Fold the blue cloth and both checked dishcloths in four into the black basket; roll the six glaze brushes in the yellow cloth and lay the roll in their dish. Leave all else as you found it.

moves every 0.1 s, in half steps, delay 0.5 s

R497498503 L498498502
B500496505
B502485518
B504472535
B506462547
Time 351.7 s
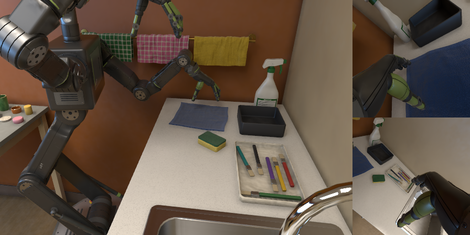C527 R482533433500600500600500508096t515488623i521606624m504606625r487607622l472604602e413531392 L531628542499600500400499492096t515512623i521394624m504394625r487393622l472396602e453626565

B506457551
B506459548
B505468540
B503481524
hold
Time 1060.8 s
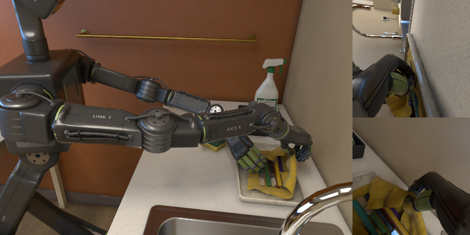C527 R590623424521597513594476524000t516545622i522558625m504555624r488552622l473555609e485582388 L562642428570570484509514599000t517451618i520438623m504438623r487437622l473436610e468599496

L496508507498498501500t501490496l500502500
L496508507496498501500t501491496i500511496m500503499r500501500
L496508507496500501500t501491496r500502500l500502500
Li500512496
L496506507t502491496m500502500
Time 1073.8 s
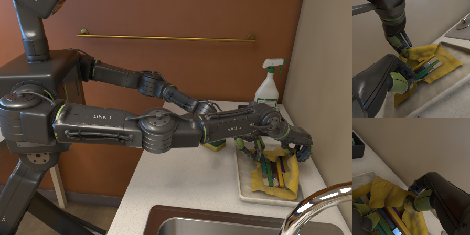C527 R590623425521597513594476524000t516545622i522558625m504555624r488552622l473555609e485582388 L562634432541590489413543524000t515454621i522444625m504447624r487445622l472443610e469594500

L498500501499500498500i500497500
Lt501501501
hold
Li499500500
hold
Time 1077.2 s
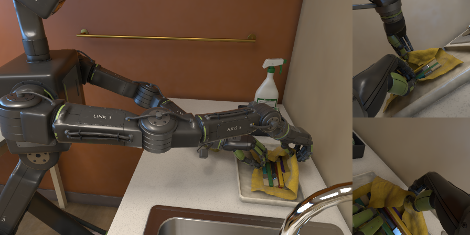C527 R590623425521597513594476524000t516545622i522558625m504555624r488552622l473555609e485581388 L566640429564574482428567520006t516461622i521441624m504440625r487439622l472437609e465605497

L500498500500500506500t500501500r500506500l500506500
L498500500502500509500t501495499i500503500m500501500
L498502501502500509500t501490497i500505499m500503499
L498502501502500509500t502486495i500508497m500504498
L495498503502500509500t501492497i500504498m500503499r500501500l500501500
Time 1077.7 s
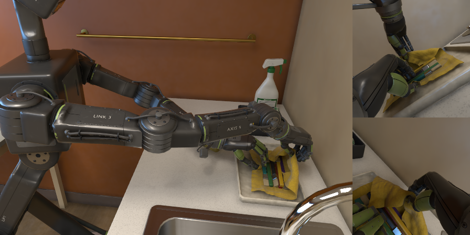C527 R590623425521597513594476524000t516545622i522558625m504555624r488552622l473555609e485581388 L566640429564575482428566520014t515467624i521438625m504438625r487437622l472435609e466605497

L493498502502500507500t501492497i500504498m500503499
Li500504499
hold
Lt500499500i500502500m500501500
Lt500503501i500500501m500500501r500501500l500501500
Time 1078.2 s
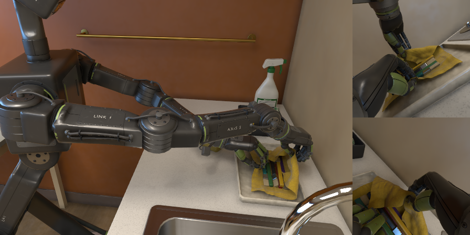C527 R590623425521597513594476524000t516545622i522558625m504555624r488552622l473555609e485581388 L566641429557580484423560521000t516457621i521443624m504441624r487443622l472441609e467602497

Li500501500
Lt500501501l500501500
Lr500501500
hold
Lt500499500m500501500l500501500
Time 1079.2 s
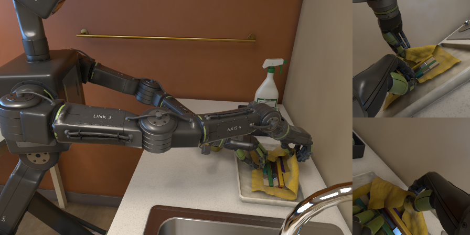C527 R590623425521597513594476524000t516545622i522558625m504555624r488552622l473555609e485581388 L566641429556582484421558522001t516459623i521443624m504442625r487445622l473443609e467601497

L493500502501500504500i500502500
L493500502501500504500m500502500
L495502503503500505500t500498499r500501500
L495504503502498507500t500496499i500503499m500503499l500501500
Lt500495498
L498502501501500504500t500494498i499504499m500502499
Lt500493497i499505498m500503499
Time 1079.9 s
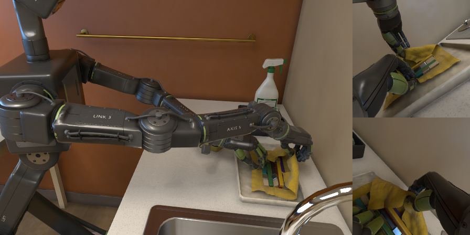C527 R590623425521597513594476524000t516545622i522558625m504555624r488552622l473555609e485581388 L565641429554582485421557522001t516458623i521443625m504442625r487446622l473445609e467600497

Lt500492497
Lt501492497i500506498
Lt501491497i500507498
Lt501490496i500508497m500503499
Lt501489496r500501500
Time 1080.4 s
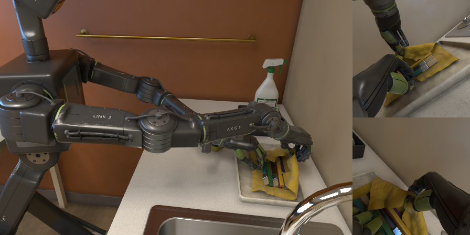C527 R590623425521597513594476524000t516545622i522558625m504555624r488552622l473555609e485581388 L565642430551585486418553522000t516457622i521443625m504444625r487447622l473446609e468598497

Lt501488495i499509497m501504499
Lt501487494i499510496m501504498
hold
hold
Lt501487495
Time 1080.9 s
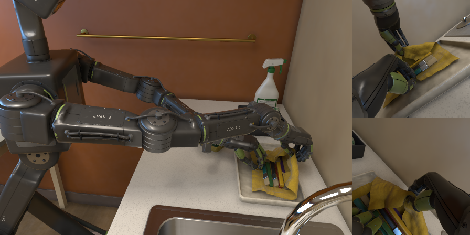C527 R590623425521597513594476524000t516545622i522558625m504555624r488552622l473555609e485581388 L565642430550585487418552522000t516456622i521443625m504444625r487447622l473446609e468598497

Lt501485494i499511496m500504498
L496492501499500498500t501485493
L496488501497502495500i500512496
L498486501497502495500l500501500
L498488501499500496500
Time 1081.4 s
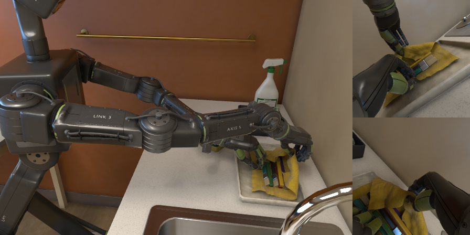C527 R590623425521597513594476524000t516545622i522558625m504555624r488552622l473555609e485581388 L565642430550585487418552523000t516456622i521443625m504445624r487448622l473446609e468598497

L496488501499500496500
L496486501499500496500
L496486501497500495500
L496486501497500495500
L497488503499500496500
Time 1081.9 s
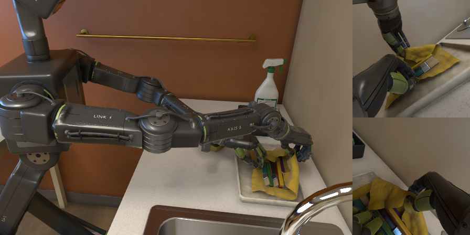C527 R590623425521597513594476524000t516545622i522558625m504555624r488552622l473555609e485581388 L565640429553584485419555522000t516455622i522442625m504445624r487448622l473446609e468599498

L497488503499500496500
L496488501499500496500
L496486501499500496500
L498486501499500496500
L498488501499500496500
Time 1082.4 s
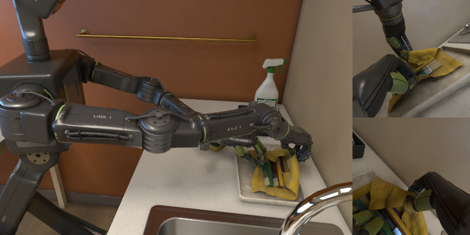C527 R590623425521597513594476524000t516545622i522558625m504555624r488552622l473555609e485581388 L564637429556581484422558522000t516454622i522442625m504446624r487448622l473447609e468599499

L498488501499500496500
L498488501
L496492501499500498500
L496494501
hold
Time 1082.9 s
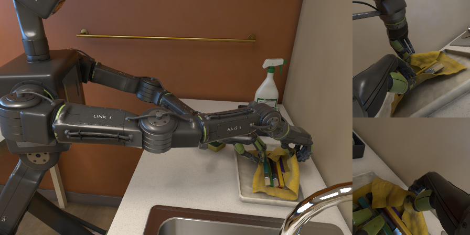C527 R590623425521597513594476524000t516545622i522558625m504555624r488552622l473555609e485581388 L565634429559579483424561521000t516454622i522442625m504446624r487448622l473447609e467600500

hold
R489496501 L497492503499500498500
R487496503500500502500 L495488503498500493500
R485496502 L493486502498500491500
R484494504500500502500 L493486502498500491500
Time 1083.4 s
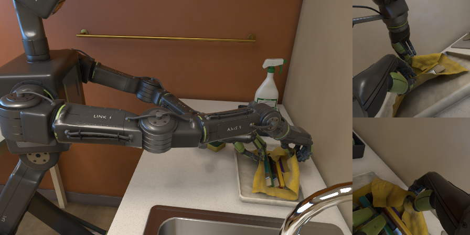C527 R590623425521597513594476524000t516545622i522558625m504555624r488552622l473555609e485581388 L564633429561578483425563521000t516454622i522442625m504446624r487448622l473447609e467600501

R485496500 L493488504498500491500e499502504
R487494503500500502500 L493488504498500493500
R485494502 L493486502498500493500
R484494504498500501500 L493488502498500491500
R485496500497500503500 L493488502498500491500
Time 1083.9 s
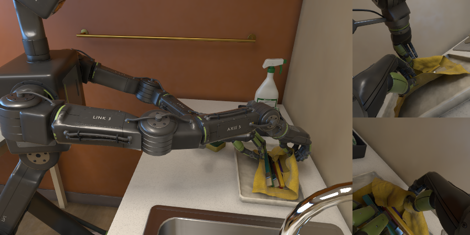C527 R589623425520597513594477524000t516545622i522558625m504555624r488552622l473555609e484582386 L564631429564574482428567520000t516454622i522442625m504446624r487448622l473447609e467601502

R487494503499498506500 L491488502498500493500
R486492505499500506500 L491488504498500493500
R484492504499500506500 L491488504498500493500
R485494502499500506500 L489488503498500493500
R485494502499500504500 L489488501498500493500
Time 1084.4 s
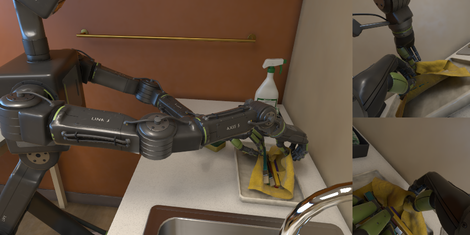C527 R586623425518598512595479524000t516545622i522558625m504555624r488552622l473555609e484582382 L563628430569570481433572519000t516454622i522442625m504446624r487448622l473447609e466603504

R484494504499500504500 L489488501498500493500
R485496500499500506500 L489490503498500493500
R489496501
R493496502 L495496503
hold
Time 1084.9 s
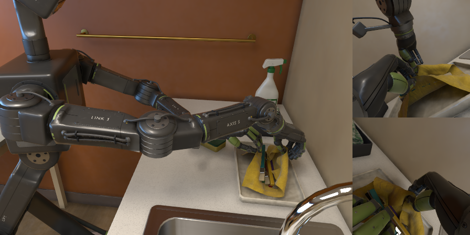C527 R584622426513599510596485525000t516545622i522558625m504555624r488552622l473555609e484581382 L562626430574564479438577517000t516454622i522442625m504446624r487448622l473447609e465605505

L498496501
hold
hold
R495496503
R497496503
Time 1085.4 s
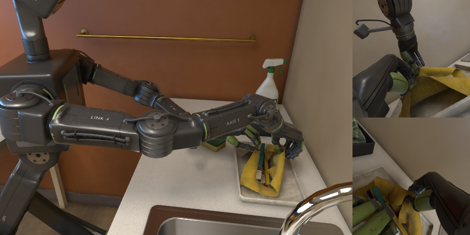C527 R582621426510599510596488525000t516545622i522558625m504555624r488552622l473555609e484580382 L560624430576561479441579516000t516455622i522442625m504446624r487448622l473447609e464607506

hold
hold
hold
hold
hold
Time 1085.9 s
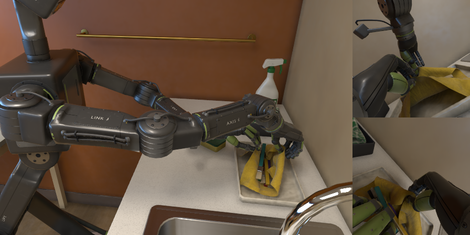C527 R582621426510599510596488525000t516545622i522558625m504555624r488552622l473555609e484580382 L560624430576562479441579516000t516455622i522442625m504446624r487448622l473447609e464607506

hold
hold
hold
hold
hold
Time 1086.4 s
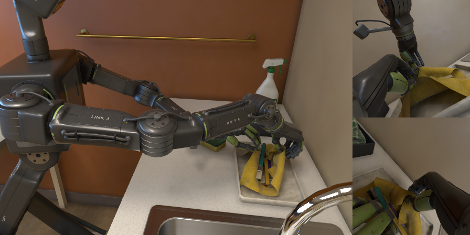C527 R582621426510599510596488525000t516545622i522558625m504555624r488552622l473555609e484580383 L560624430576562479441579516000t516455622i522442625m504446624r487448622l473447609e464607506

hold
hold
hold
hold
hold
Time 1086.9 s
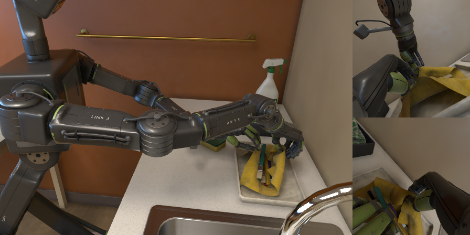C527 R582621426510599510596488525000t516545622i522558625m504555624r488552622l473555609e484580383 L560624430576562479441579516000t516455622i522442625m504446624r487448622l473447609e464607506

hold
hold
hold
hold
hold
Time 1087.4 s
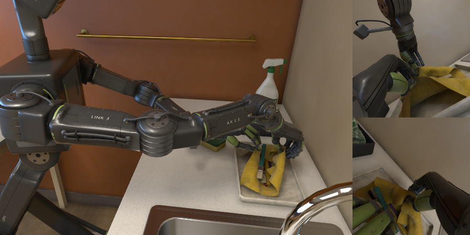C527 R582621426510599510596488525000t516545622i522558625m504555624r488552622l473555609e484580383 L560624430576562479441579516000t516455622i522442625m504446624r487448622l473447609e464607506

hold
hold
hold
hold
hold
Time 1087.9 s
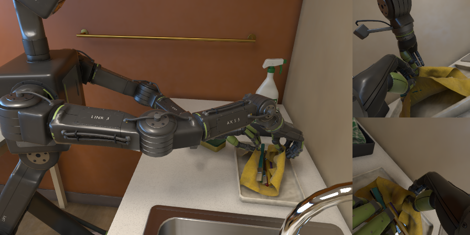C527 R582621426510599510596488525000t516545622i522558625m504555624r488552622l473555609e484580383 L560624430576562479441579516000t516455622i522442625m504446624r487448622l473447609e464607506

hold
R494492500 L498492501
R494488500 L496488501
R493486502 L496486501500498500500
R493486502500500498500 L498488501
R493488502 L498488501
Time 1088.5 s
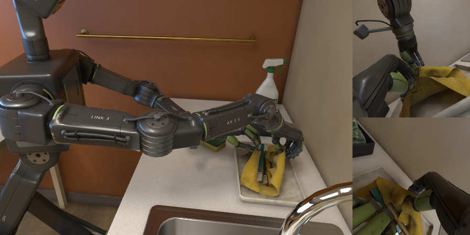C527 R582621426510599510596488525000t516545622i522558625m504555624r488552622l473555609e484580383 L560624430576562479441579516000t516455622i522442625m504446624r487448622l473447609e464607506

R494488500 L496486501
R494486500 L495486503
R494486500 L495488503
R491488502 L495488503
R491488502 L496488501
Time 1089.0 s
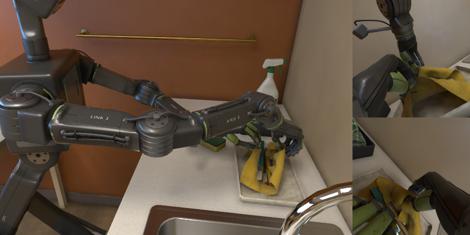C527 R582619426510599510596487525000t516545622i522558625m504555624r488552622l473555609e484580381 L560622430576562479440579516000t516455622i522442625m504446624r487448622l473447609e464606506

R491488502 L496488501
R491488502 L494486500
R491488502 L493486502
R491488502500500502500 L493488502e505488503
R491488502 L495490503
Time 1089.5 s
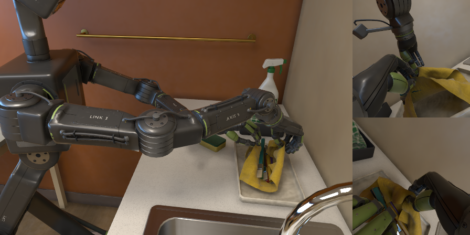C527 R581617426510599510596487525000t516545622i522558625m504555624r488552622l473555609e484579380 L560619430576562479440579516000t516455622i522442625m504446624r487448622l473447609e465605507

R491488502 L493490502
R491488502 L491488502
R490488499 L492488500
R490488499500500502500 L493488502
R489490501 L493490502
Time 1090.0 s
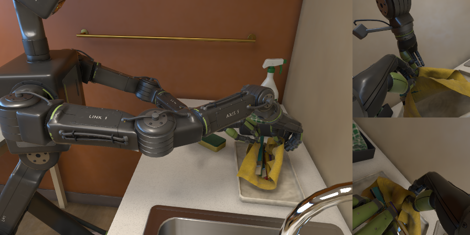C527 R580614426510599510596488525000t516545622i522558625m504555624r488552622l473555609e484578379 L559617430576562479441579516000t516455622i522442625m504446624r487448622l473447609e465603508

hold
L496496501
hold
hold
hold
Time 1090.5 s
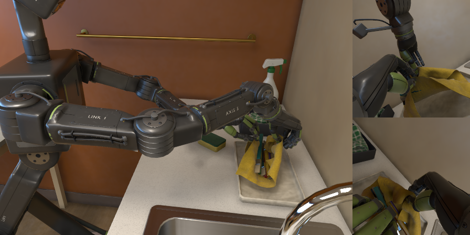C527 R578612426509599510596489525000t516545622i522558625m504555624r488552622l473555609e484577377 L558615430576562479440579516000t516455622i522442625m504446624r487448622l473447609e466602509

hold
hold
hold
hold
hold
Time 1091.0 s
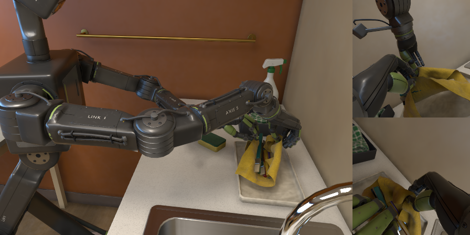C527 R578612426509599510596489525000t516545622i522558625m504555624r488552622l473555609e484577377 L558614430576562479440579516000t516455622i522442625m504446624r487448622l473447609e466602510

hold
hold
R484492500 L485494500
R473488499498500500500 L473490499
R470488496 L468488498
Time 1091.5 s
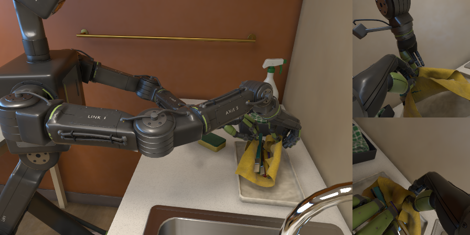C527 R578612426509599510596489525000t516545622i522558625m504555624r488552622l473555609e484577377 L558614430576562479440579516000t516455622i522442625m504446624r487448622l473447609e466602510

R470490496 L468490498500502500500
R470492496e494494474 L469494498
R469494498e494498476 L471496499
R469494498e493504478 L470498496
R468498496e493506478 L470498496
R469496494e492500475 L470498496
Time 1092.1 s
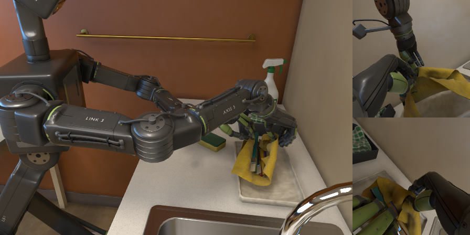C527 R574610426509599509596489525000t516545622i522558625m504555624r488552622l473555609e483577372 L553613429576562479440579516000t516455622i522442625m504446624r487448622l473447609e465602511

R468498496 L470498496
R470496496 L470496496
R470496496 L470496496e500500502
R470496496 L470498496e500498502
R468496496 L470498496
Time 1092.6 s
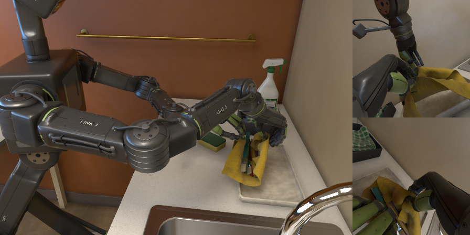C527 R566610425509599509596489525000t516545622i522558625m504555624r488552622l473555609e481577364 L546613428576562479440579517000t516455622i522442625m504446624r487448622l473447609e464604514

R468498496 L468498496
R470498496 L468498498
R469496498 L469498498
R469496500 L471496499
R469498500 L469496500
